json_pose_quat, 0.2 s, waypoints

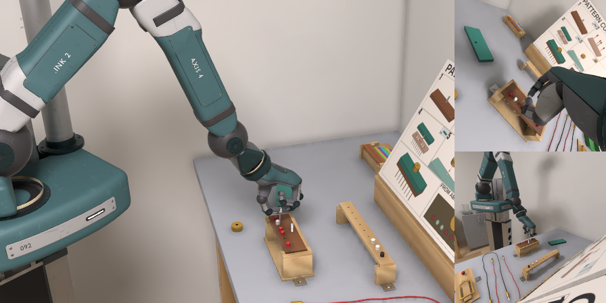R 237 484 94, 0 0 -100, 37 93 0, 0, tips 18 36 106, 19 55 107, 7 44 64. Base. Camera 1064 -379 837, -67 59 -44, 68 73 -6
{"arm": {"position": [0.237, 0.484, 0.094], "rotation": [0.001, -0.189, -0.982, 0.001], "gripper": 0.000, "thumb": [0.018, 0.036, 0.106], "index": [0.019, 0.055, 0.107], "middle": [0.007, 0.044, 0.064]}, "base": [0.000, 0.000, 0.000]}

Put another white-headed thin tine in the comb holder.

{"arm": {"position": [0.235, 0.482, 0.094], "rotation": [0.000, -0.189, -0.982, 0.001], "thumb": [0.018, 0.040, 0.104], "index": [0.020, 0.051, 0.105], "middle": [0.007, 0.045, 0.064]}}
